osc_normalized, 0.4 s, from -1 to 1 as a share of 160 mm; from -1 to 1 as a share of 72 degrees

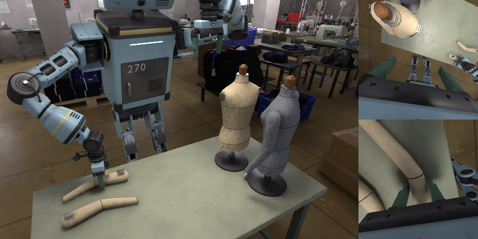R 316 -353 21, 0 0 -100, -96 28 0, 47. L 411 135 543, 1 0 -100, 0 -100 0, 110. Base. Camera 1148 -477 733, -74 48 -47, 54 84 0

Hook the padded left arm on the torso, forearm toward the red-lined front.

[-0.001, -0.001, -0.015, 0.000, 0.000, 0.000, 0.17, 0.000, 0.000, 0.000, 0.000, 0.000, 0.000, -1.00, 0.000, 0.000, 0.000]
